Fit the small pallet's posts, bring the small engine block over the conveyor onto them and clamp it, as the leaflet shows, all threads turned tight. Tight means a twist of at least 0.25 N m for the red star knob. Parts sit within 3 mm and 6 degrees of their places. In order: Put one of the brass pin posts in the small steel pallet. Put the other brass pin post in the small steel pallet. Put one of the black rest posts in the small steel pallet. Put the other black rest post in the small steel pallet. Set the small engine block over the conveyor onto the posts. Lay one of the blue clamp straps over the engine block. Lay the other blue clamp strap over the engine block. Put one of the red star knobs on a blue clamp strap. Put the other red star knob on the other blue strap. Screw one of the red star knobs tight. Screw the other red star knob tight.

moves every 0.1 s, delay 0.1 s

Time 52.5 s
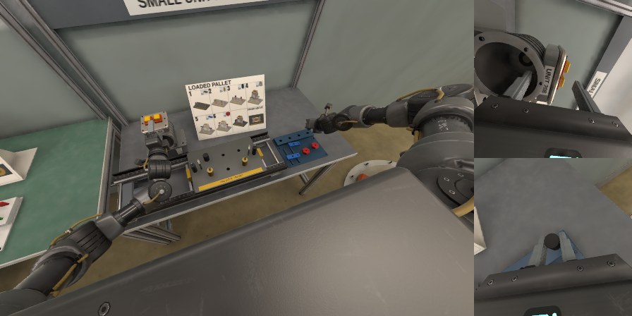C558 R603663410505573568600500493025e625567327 L410632373467500594500400500081e396624257

R473451491508494501500 L491500526
R468454490510493500500 L493500519
R461461487511493499500e509491491 L496500511
R456467484510493500500e504494496 L498500504
R451477481509493500500e497501503
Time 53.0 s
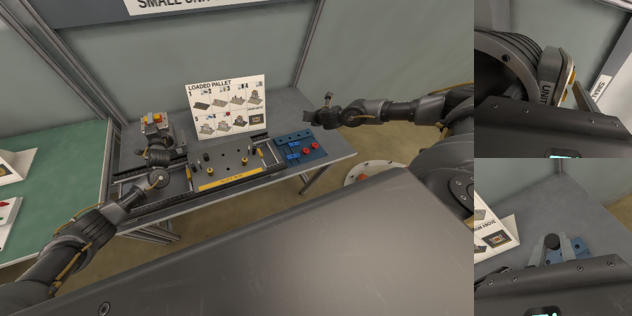C558 R588640405497562579600500504025e634559319 L406632384467500594499400500081e399621264

R449486479507494499500e492504509
R449493477506496499500
R449496476505498500500
R449498476
R449499477502500501500
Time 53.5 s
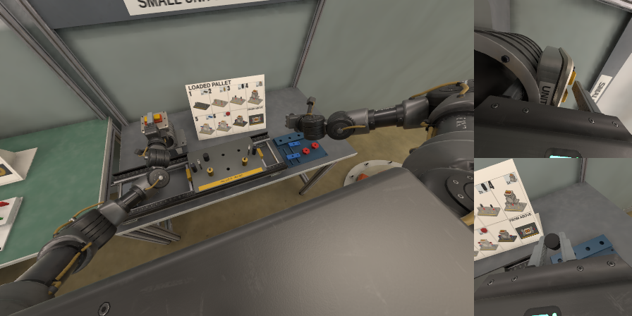C558 R563635394492553584599498511025e629562324 L406632384467501594499400500081e399621264

R449499478501502501500e464515529
R448500478500503500500e460518528
R448499480499504500500e465534517
R450500481498504501500e468549506
R451502480496505501500e466559499
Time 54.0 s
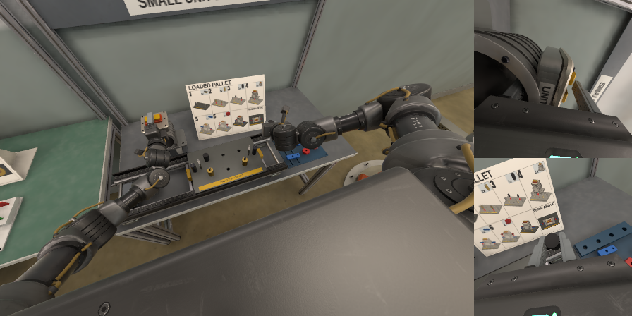C558 R537635383495553585600499506025e613572336 L406632383467501594499400500081e399621264

R450504479494505501500e457557498
R451510480491505501500e453553495
R452519478487504501500e451553490
R459528480487503500500e456546486
R467530484489501500500
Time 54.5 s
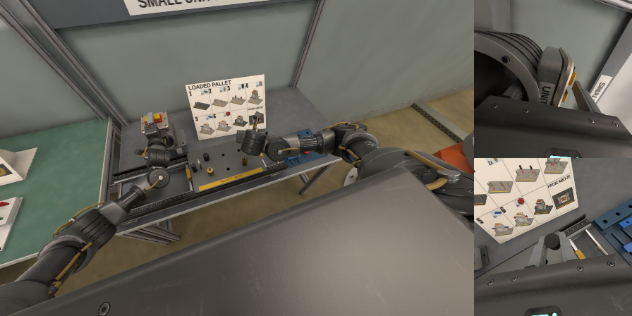C558 R513641372501567575600501498025e591602332 L406632384467501594499400500081e399621264

R477526489493500500500
R486519493496499500500
R492511497498498500500
R495506498
hold
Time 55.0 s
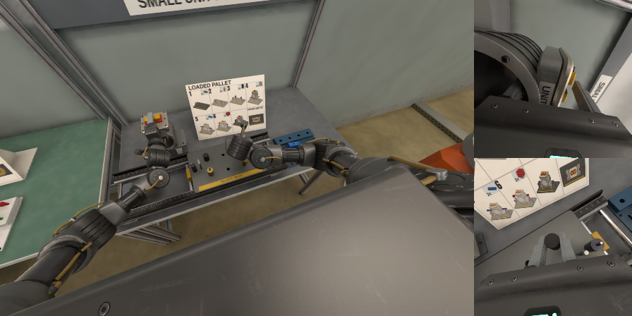C558 R503651368501574567600500499025e579615326 L406632384467501594499400500081e399621264

R499500499
hold
L500500499500500500460
L500500499500500500460
L500500500500500500460
L500500500500500500460
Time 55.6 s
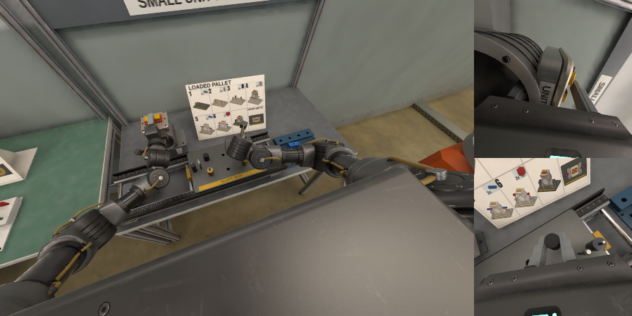C558 R503652368501574567600500499025e579615325 L406632383467501594499400500065e399621264

L500501500500500500460
L500501500499500500490
R500500500 L500501500499500500490
L500501500499500500490
hold
hold
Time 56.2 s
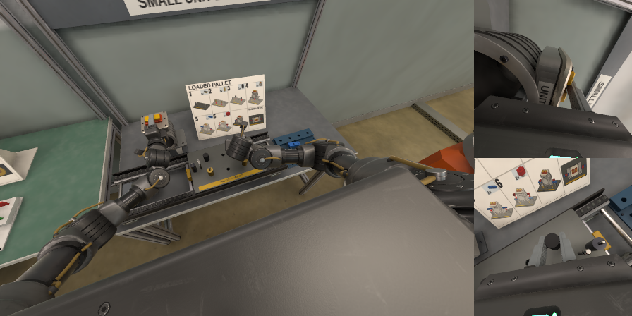C558 R503652368501574567600500499025e579615326 L406631384467500594500400500058e399621264

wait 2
R500504499
R501508499
R501511499
R500510500
R500511500
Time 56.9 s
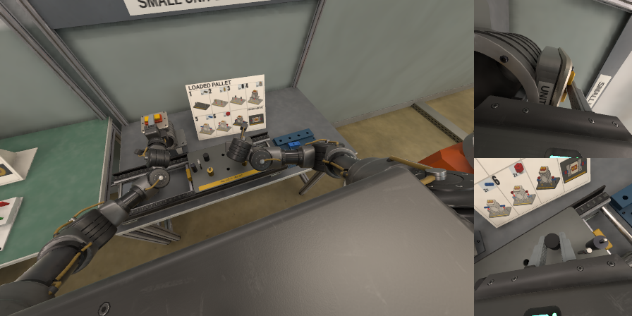C558 R503655367501574567600500499025e579616325 L406631384467500594500400500058e399621264

R500511500
R500509499
hold
hold
hold
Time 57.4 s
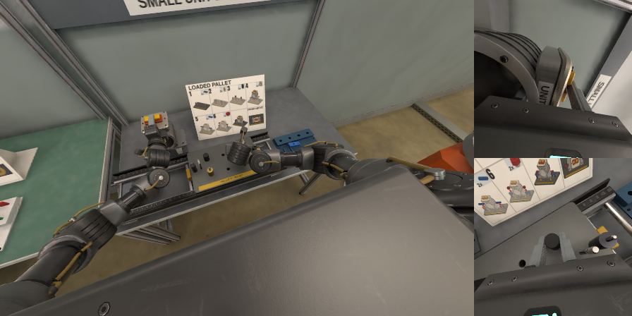C558 R503659368501574568600500499025e579617324 L406631384467500594500400500058e399621264

R500500499499500500516
hold
hold
hold
R500495501
R500486501501499500500
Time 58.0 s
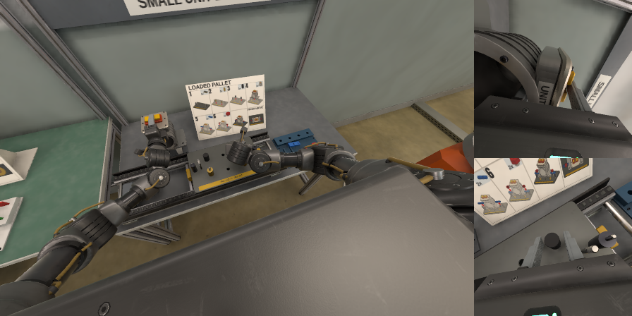C558 R503659367500574567600500499041e579618323 L406631384467500594500400500058e399621265

R501473501
R504461502502499501500e506485513
R514458505504498502515e518480513
R530465510507497503500e537477508
R544477513508498503532e552476500
